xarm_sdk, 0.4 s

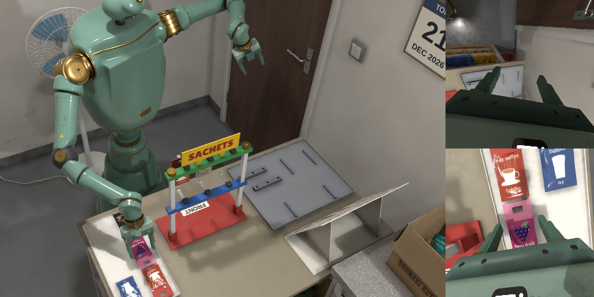R 538 -395 47, 33 -11 -94, -32 -95 0, 75. L 380 416 386, 21 37 -90, 45 78 43, 77. Base. Camera 1314 -998 1543, -43 57 -70, 76 65 7
right.set_servo_cartesian([537.9, -394.7, 46.6, -179.9, -20.5, -18.4])
right.set_gripper_position(577)
left.set_servo_cartesian([380.3, 415.7, 386.2, 154.8, 0.0, 150.2])
left.set_gripper_position(594)
base.move(0.0, 0.0, 0.0)

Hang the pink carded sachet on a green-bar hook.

right.set_servo_cartesian([538.9, -393.8, 32.1, -180.1, -21.1, -19.2])
left.set_servo_cartesian([380.3, 415.8, 386.1, 154.8, 0.0, 150.2])
base.move(-0.1, 0.0, 0.0)
